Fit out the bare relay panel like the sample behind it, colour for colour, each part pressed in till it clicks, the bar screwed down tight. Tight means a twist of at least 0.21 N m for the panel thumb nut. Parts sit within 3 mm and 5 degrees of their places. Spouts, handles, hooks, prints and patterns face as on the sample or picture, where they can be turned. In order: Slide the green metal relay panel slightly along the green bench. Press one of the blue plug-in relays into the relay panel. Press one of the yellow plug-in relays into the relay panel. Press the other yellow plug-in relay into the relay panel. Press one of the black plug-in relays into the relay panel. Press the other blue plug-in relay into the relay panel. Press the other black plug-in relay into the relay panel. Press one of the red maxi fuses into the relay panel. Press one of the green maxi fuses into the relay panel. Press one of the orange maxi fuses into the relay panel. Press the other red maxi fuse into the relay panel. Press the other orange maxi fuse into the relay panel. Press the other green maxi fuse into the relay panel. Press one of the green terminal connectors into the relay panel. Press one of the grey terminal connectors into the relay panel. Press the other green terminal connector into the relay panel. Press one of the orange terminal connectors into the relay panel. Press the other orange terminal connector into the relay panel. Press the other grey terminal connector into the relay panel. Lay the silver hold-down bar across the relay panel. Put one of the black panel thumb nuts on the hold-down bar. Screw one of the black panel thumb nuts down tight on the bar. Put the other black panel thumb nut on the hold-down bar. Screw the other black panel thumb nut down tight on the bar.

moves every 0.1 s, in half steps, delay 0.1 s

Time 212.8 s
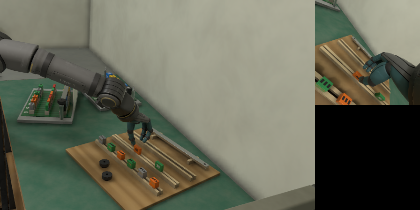C523 R500631482504600504577495564023t512521605i520557605m505557605e404566462

hold
hold
R500512502
R501526504
R501536504
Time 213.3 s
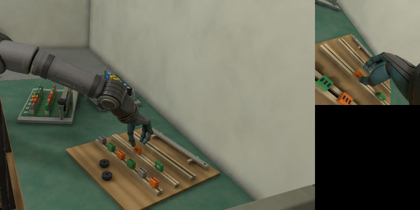C523 R500632482504600503577495564023t512521605i520557605m505557605e404567462

R500532502
R500520500
R500508500
hold
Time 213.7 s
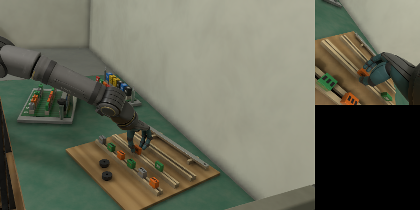C523 R500637483504600503577495564023t512521605i520557605m505557605e405569462

Rt500504500i500497500m500497500
Rt500506500i500495500m500495500
Ri500494500m500495500
Rt500505500i500494500m500494500
